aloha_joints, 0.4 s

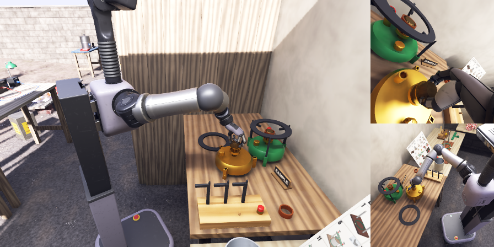R joints 117 47 43 106 67 77 -56, 512 -262 142, 0 1 -100, 45 -89 -1, 33, tips 13 17 104, 20 62 105, 6 62 105, -8 34 49. Torso joints 815. Base. Camera -122 -831 697, 46 75 -48, 85 -53 -1
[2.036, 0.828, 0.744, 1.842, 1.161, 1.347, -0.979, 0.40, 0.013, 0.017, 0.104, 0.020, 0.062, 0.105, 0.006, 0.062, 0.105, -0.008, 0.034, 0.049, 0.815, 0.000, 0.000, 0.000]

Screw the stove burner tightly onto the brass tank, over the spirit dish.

[1.847, 0.591, 0.872, 1.339, 1.689, 1.712, -0.397, 0.22, 0.016, 0.051, 0.091, 0.018, 0.044, 0.100, 0.005, 0.046, 0.099, -0.008, 0.035, 0.048, 0.815, 0.000, 0.000, 0.000]
